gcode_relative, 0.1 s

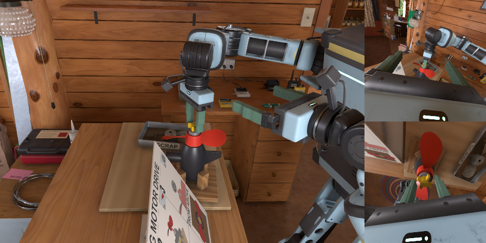R 481 -175 240, -1 0 -100, 27 -96 0, 46. L 418 63 428, 41 -91 -7, -91 -41 2, 110. Camera 679 519 658, -20 -85 -49, -98 21 3

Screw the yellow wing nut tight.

T1 G91 G1 X0.0 Y0.0 Z0.0 A0.0 B0.0 C0.0 S5.6
